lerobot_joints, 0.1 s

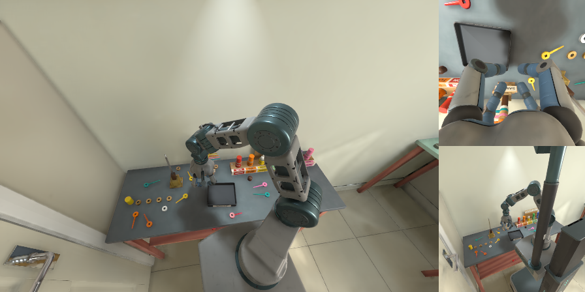R joints 56 -101 24 109 1 48 5, 417 126 123, 0 -1 -100, 77 64 -1, 40, tips 0 -29 157, 29 0 157, 0 30 157, -29 0 157. Torso joints 577. Base. Camera 17 145 788, 66 -16 -73, -23 -97 0
{"j1.pos": 55.9, "j2.pos": -101.5, "j3.pos": 24.2, "j4.pos": 108.6, "j5.pos": 0.7, "j6.pos": 47.5, "j7.pos": 5.2, "grip.pos": 25, "thumb_x.pos": 0.0, "thumb_y.pos": -28.9, "thumb_z.pos": 156.9, "index_x.pos": 29.4, "index_y.pos": 0.0, "index_z.pos": 157.2, "middle_x.pos": 0.0, "middle_y.pos": 29.7, "middle_z.pos": 157.0, "ring_x.pos": -29.2, "ring_y.pos": 0.0, "ring_z.pos": 157.3, "t1.pos": 576.8, "forward.pos": 0.0, "left.pos": 0.0, "turn_left.pos": 0.0}

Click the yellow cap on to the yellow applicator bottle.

{"j1.pos": 48.9, "j2.pos": -100.6, "j3.pos": 28.2, "j4.pos": 103.7, "j5.pos": 0.5, "j6.pos": 48.2, "j7.pos": 11.5, "grip.pos": 25, "thumb_x.pos": 0.0, "thumb_y.pos": -29.2, "thumb_z.pos": 156.8, "index_x.pos": 29.1, "index_y.pos": 0.0, "index_z.pos": 157.1, "middle_x.pos": 0.0, "middle_y.pos": 29.8, "middle_z.pos": 156.9, "ring_x.pos": -29.1, "ring_y.pos": 0.0, "ring_z.pos": 157.2, "t1.pos": 576.8, "forward.pos": 0.0, "left.pos": 0.0, "turn_left.pos": 0.0}
